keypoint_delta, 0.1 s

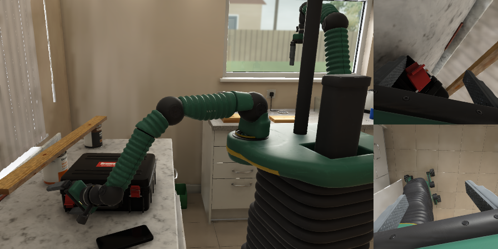R 596 84 1557, 0 100 0, 95 0 32, 110. L -431 532 935, -80 36 48, -50 -85 -19, 109. Base. Camera 610, 0 26 97, 100 -1 0

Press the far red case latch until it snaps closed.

R501500500499500499499500499 L500493489502502500496495500 B500500500
